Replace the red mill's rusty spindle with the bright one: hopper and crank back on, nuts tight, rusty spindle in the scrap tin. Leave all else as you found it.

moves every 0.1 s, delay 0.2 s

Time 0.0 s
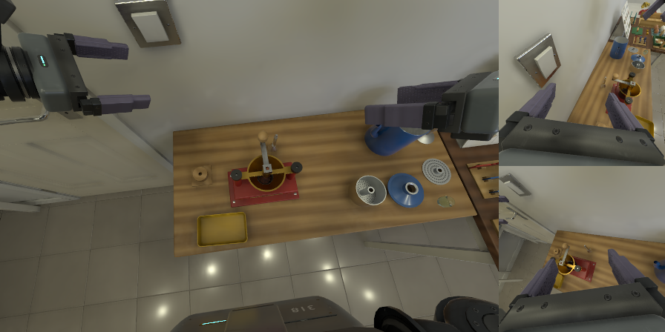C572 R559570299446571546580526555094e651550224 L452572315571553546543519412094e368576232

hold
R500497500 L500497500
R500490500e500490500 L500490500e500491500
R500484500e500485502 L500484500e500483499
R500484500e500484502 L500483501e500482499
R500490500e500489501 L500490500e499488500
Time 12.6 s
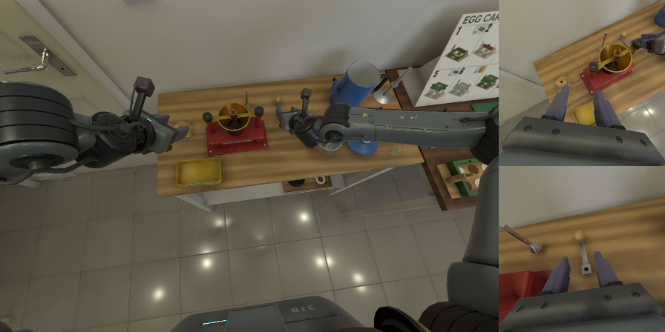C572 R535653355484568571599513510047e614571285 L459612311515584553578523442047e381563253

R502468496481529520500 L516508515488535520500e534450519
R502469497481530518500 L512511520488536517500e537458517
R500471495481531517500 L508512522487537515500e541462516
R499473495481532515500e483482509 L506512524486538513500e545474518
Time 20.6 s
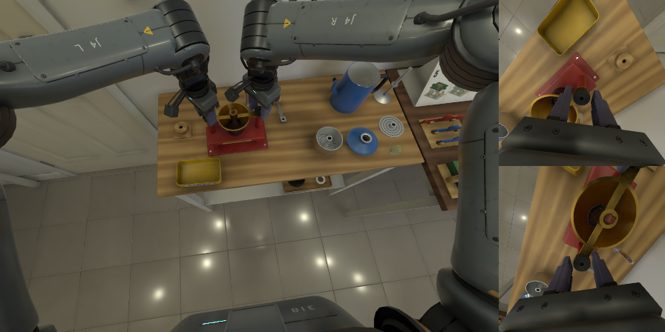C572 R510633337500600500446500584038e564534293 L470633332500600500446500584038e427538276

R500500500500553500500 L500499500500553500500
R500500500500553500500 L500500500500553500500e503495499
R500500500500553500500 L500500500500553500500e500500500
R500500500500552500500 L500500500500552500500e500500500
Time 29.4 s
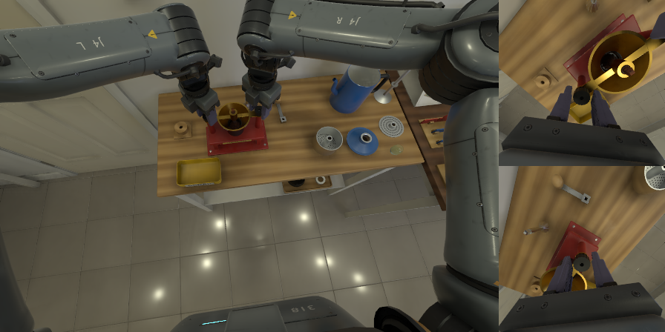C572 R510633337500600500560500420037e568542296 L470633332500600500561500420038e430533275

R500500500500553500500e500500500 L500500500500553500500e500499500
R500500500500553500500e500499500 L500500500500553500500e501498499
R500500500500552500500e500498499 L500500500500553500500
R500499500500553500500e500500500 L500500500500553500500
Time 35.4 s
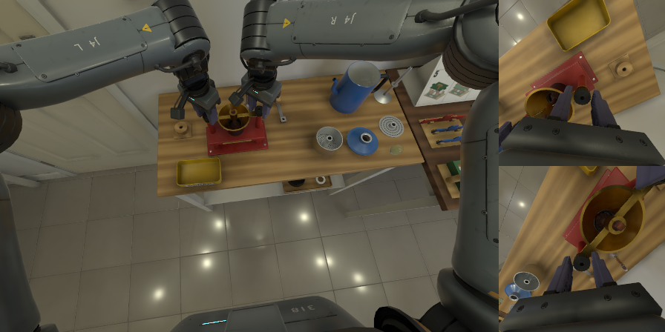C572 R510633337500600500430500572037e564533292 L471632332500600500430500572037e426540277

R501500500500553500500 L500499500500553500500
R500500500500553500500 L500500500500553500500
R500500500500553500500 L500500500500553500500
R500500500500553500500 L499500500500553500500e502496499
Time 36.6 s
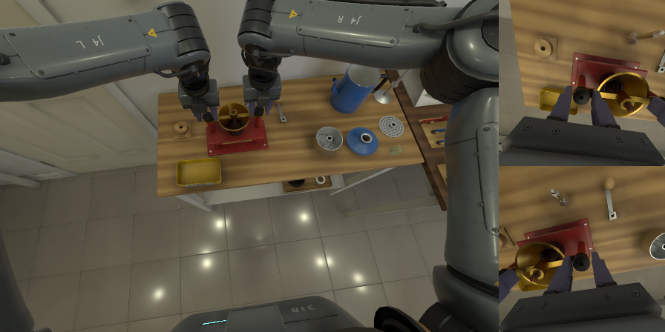C572 R510632337500600500599500490037e568541296 L471632332500600500599500489037e430533275

R500500500500553500500e500501500 L500500500500553500500e499500500
R500500500500553500500e499499500 L500500500500553500500e500499499
R500500500500553500500e499500500 L500500500500553500500e499500500
R500500500500553500500e499499500 L500500500500553500500e498502500
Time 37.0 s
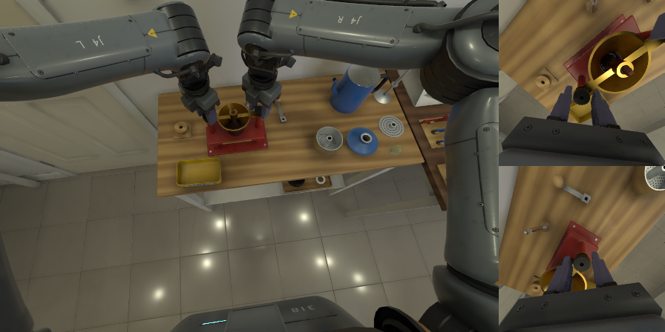C572 R510632337500600500560500420037e568541296 L470632332500600500560500420037e430533275

R500500500500553500500 L500500500500553500500
R500500500500553500500e500501500 L500500500500553500500e501498499
R500500500500553500500e499497499 L500499500500553500500
R500500500500553500500e499499500 L500500500500553500500
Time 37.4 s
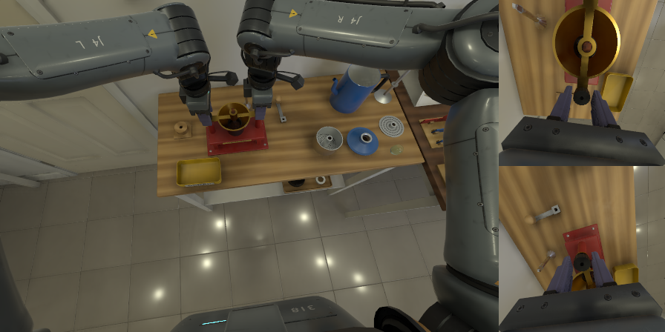C572 R510632337500600500473500404037e568542296 L471632332500600500473500404037e430532275

R500500500500553500500e500499500 L500500500500553500500
R500500500500541500500e501498499 L500500500500540500500
R500499500500519500500 L500500500500519500500
R500500500
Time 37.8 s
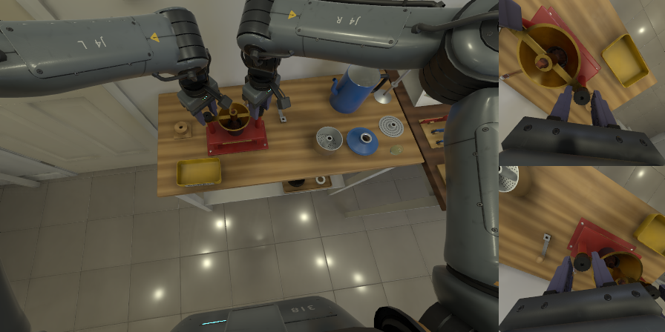C572 R510633337500600500421500439037e568541296 L471632332500600500421500438037e433528273

hold
R500500500500500501463 L500500500500500500463
hold
hold
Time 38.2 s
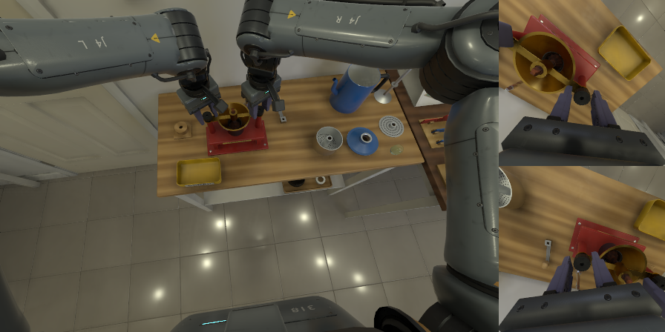C572 R510632337500600500419500442037e568541296 L471632332500600500418500442037e434528273

hold
hold
hold
R500500500500488499500 L500500500500488500500
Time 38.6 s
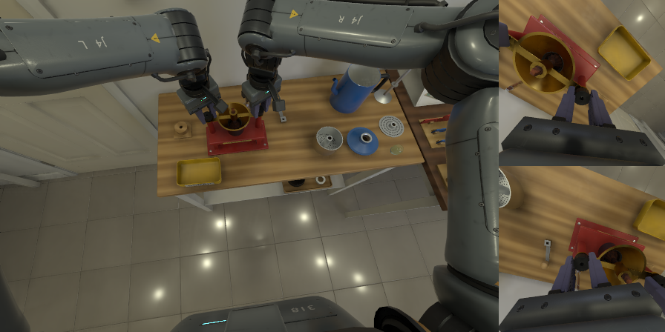C572 R510632337499600500419500442027e568541296 L471632332500600500418500442028e434528273

R500500500500467499500 L500500500500466500500
R500500500500453500500e494487496 L500500500500452500500
R500500500500449500500 L500500500500449500500
R500500500500448500500 L500500500500448500500
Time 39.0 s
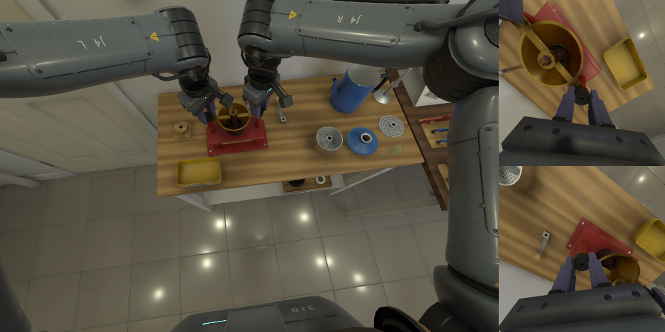C572 R510632337499600500450500413027e567538295 L471632332500600500451500413027e431531274

R500500500500448500500 L500499500500448500500
R500500500501448500500 L500499500500448500500
R500500500501448500500e496493497 L500499500500448499500
R500500500500448500500e499498499 L500499500500448499500
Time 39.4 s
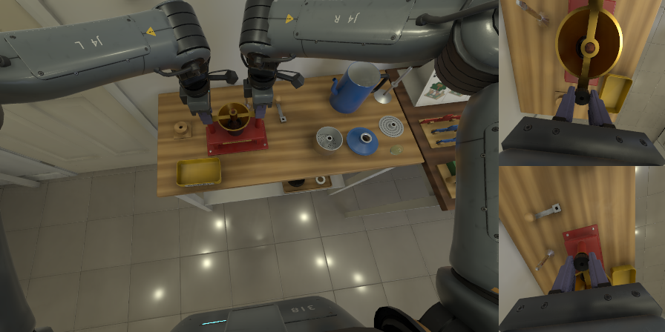C572 R510632337499600500528500404027e565534293 L471632332500600500528500404027e428537276

R500500500500448500500e501502501 L500499499500448500500
R500500500501448500500 L500499499500448500500e497505501
R500500500501448500500e500499500 L500499499499449500500e499502500
R500500500500448500500e503504502 L500499499499449500500e501499499
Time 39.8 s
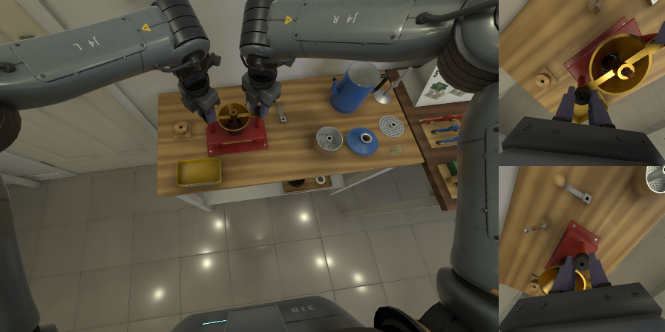C572 R510632337500600500593500462027e564533292 L471632332500600500593500462027e425541277

R500500500500448500500 L500499499500448500500e501499500
R500500500500448500500e501499499 L501499499500448500500e500499500
R500500500500448500500e504504502 L501499499500449500500e500499499
R500500500500449500500 L501499499500449500500e501499500
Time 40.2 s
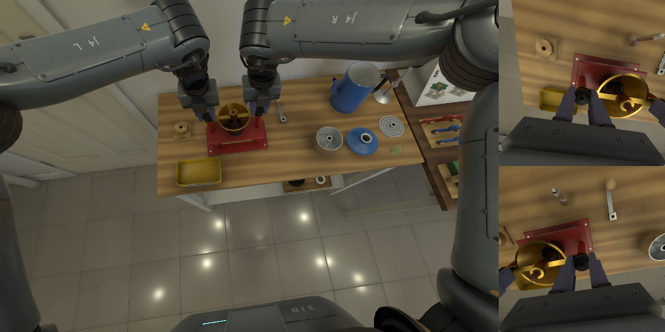C572 R510632337500600500595500531027e564533293 L470632332500600500595500531027e425542277

R500500500500448500500e501498499 L501499499500448499500e500498499
R500500500500448501500e502501500 L501499499500448499500e500499500
R500500500500448500500e501500500 L501499499500449500500e501498500
R500500500500448500500e500500501 L501500500500448500500e501501500
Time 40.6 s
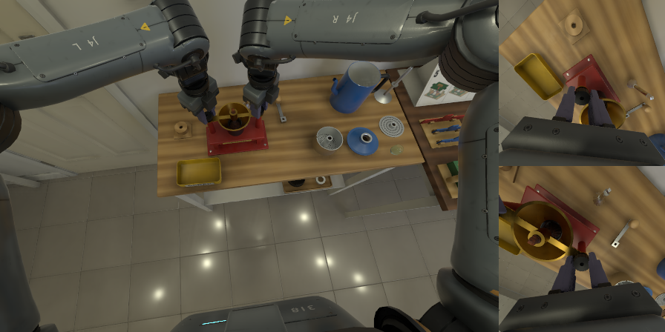C572 R510632337500600500545500590027e564533293 L470632332500600500544500590027e425541277

R500500500500448500500e500500500 L501500500500448499500e500501500
R501498500500460500500e501500500 L501499500500460499500
R500496500500482500500 L501496500500482500500
R500496500500496500500 L501496500
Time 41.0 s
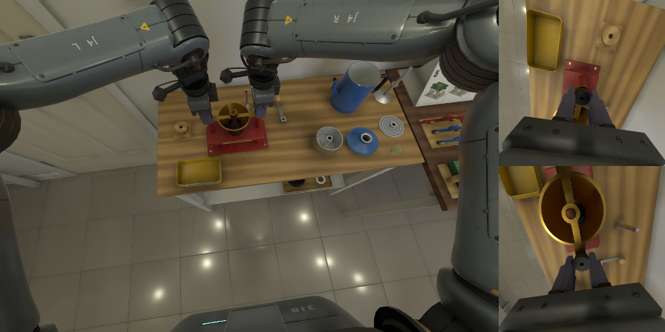C572 R510632337500600500473500596027e565533293 L470632332500600500473500596027e425541277

hold
hold
hold
R501491500 L501491500e502490497
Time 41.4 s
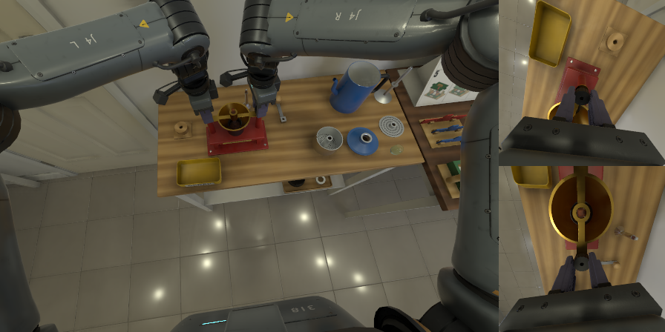C572 R510631337500600500470500595027e565532292 L470631332500600500470500595027e425541277

R501483498 L501483498e503481494
R502483486 L502482486e494482492
R504488472 L504488471499499500500e485487491
R509498462 L508498462e482494492
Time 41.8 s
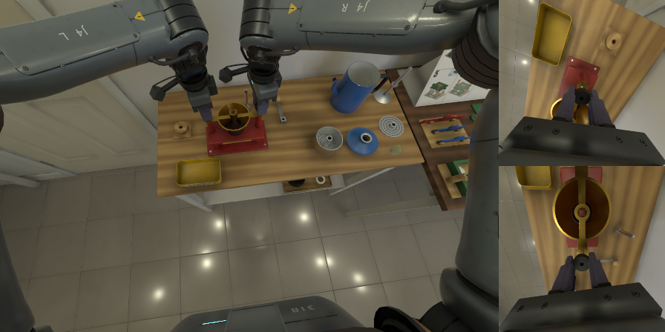C572 R511625333500600500470500595027e567529291 L471624328500600501470499595027e424535274

R514509460 L514509459e486502496
R521522467 L520522467e498510503
R525531477 L525531477e509516509
R528536484 L528537484e517521513
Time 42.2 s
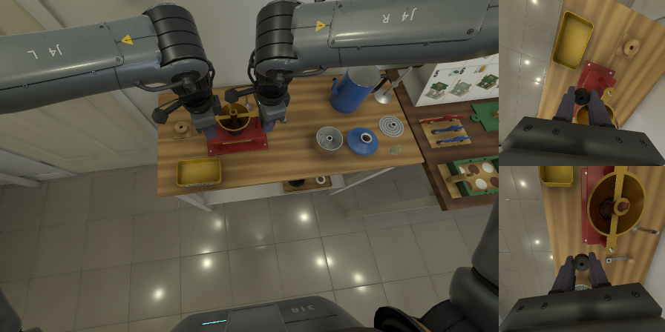C572 R517629319500600500470499595027e578527290 L477629313500600500469500595027e420535273

R529538488 L529538488e521524514
R526540490 L527540490e522526513
R523542491e521534507 L523542492e521525510
R517542494e516537508 L516542494e515530508
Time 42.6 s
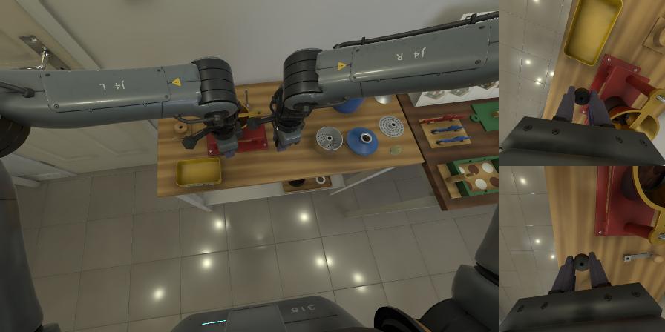C572 R529646313500600500470500595027e588536291 L489646307500600499470500595027e429546279

R510541497e508535507 L510541496e510532507
R504536499e504533506 L504536498
R501529499e501525504 L501529500
R500522500e498517503 L500522501
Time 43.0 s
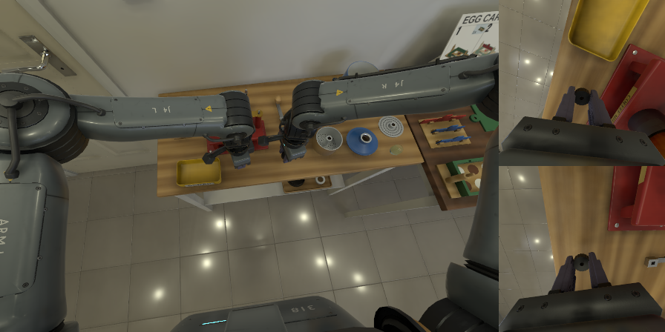C572 R534664311500600500470500595027e593552295 L495664305500600499470500595027e434559282

R499517501e500516502 L499516500
R499509501e501511501 L499509500
hold
hold
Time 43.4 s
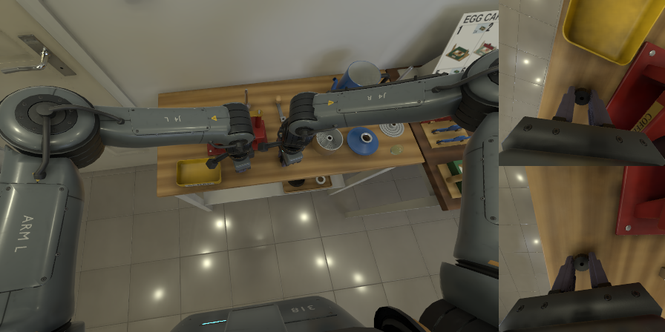C572 R534671311500600500470500595027e592559296 L494671305500600500470500595027e435563283

hold
hold
hold
R500500500500500500515 L500500500500500500515
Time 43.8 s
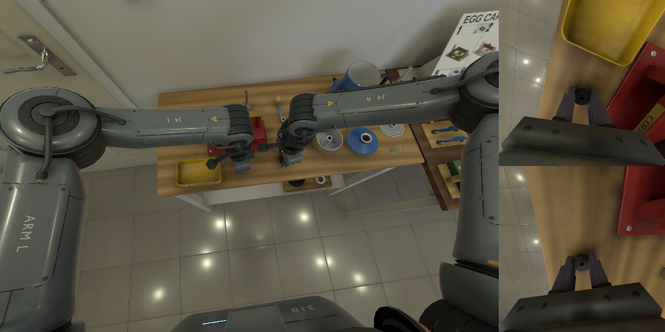C572 R534671311500600500470500595027e592559295 L494671305500600500470500595027e436563283

hold
hold
hold
hold
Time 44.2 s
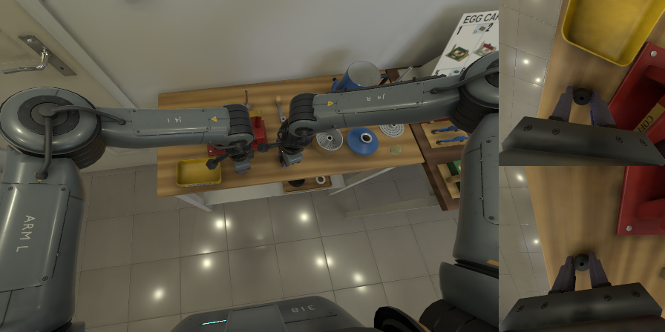C572 R534671311500600500470500595028e592559295 L494671305500600500470500595042e436563283

hold
hold
hold
R500489500 L500488500
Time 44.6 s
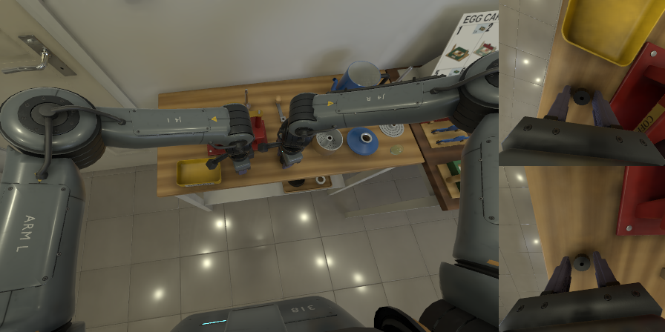C572 R534671311500600500470500595042e592559295 L494671305500600500470500595042e436563283

R499469500 L499468499
R493456504502504502500 L494458498503508499500
R484455509507512506500 L487461494508522498500
R476460510510520510505 L482469490512532498497e468466487
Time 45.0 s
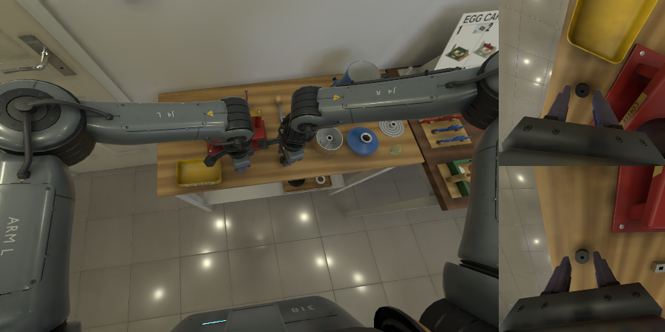C572 R533660312498600502472498596042e595552294 L493660305501600502474498597042e431556281

R471464512511525514500 L481477489514535500500
R470467515512527517500 L482482490514535501500
R471470515511528519500 L482484492515535503500
R471471513509527521500e509499496 L482485495516535505500e475482484
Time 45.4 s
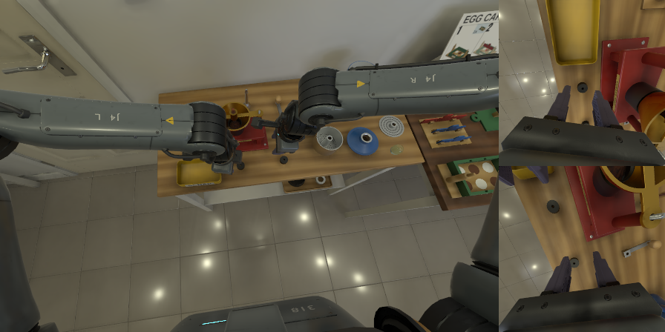C572 R519641318480595525516478596047e600548291 L484648300508597523532476592039e417544275

R472470513508526523500e507500497 L482485497516534507500e475484483
R471468514508525525500 L482485500517533508500e475488482
R470468514506523526500 L482485503518533509500e473492480
R469466514505521525500 L481485505518532511500e468498478
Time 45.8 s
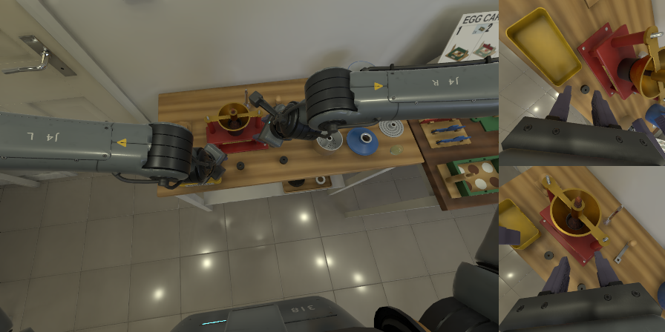C572 R508629323464582545555480581047e603548290 L477642299514591539571463560039e406537267

R468463515504518524500 L481484507519531513500e462511476
R474471512502512518500 L480483510520530515500e458518473
R488487505501505508500 L479484512520529516500e456523467
L477482514520528517500e458521461
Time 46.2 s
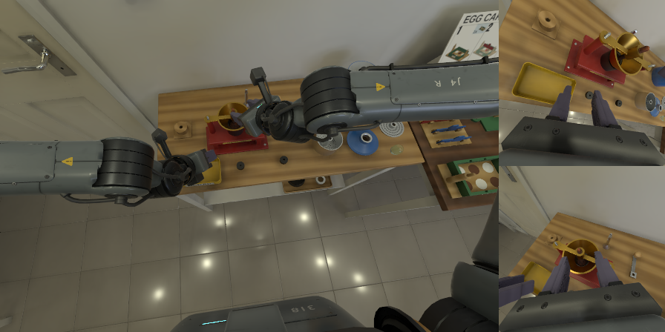C572 R495615329453565560578499562047e601549291 L469634302520580556595470509039e390540257

L474480515520526518500
L477482514517520515500
L488491507509510508500
hold
